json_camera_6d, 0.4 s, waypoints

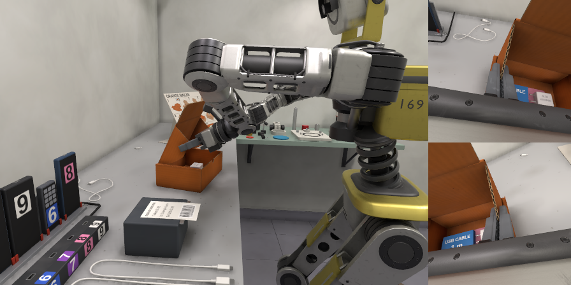R -27 -29 1056, -85 33 40, 36 -18 91, 3. L -94 15 863, -87 35 35, 28 -23 93, 3. Base. Camera 354, 2 -97 -23
{"right": {"position": [-0.027, -0.029, 1.056], "rotation": [-0.376, -0.926, -0.036, 0.363, -0.183, 0.914], "gripper": 0.003}, "left": {"position": [-0.094, 0.015, 0.863], "rotation": [-0.408, -0.907, -0.102, 0.280, -0.231, 0.932], "gripper": 0.003}, "base": [0.000, 0.000, 0.000]}

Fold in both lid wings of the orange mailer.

{"right": {"position": [-0.018, -0.012, 1.057], "rotation": [-0.222, -0.970, -0.099, 0.361, -0.176, 0.916], "gripper": 0.005}, "left": {"position": [-0.084, 0.033, 0.864], "rotation": [-0.252, -0.952, -0.173, 0.281, -0.242, 0.929], "gripper": 0.005}, "base": [0.000, 0.000, 0.000]}
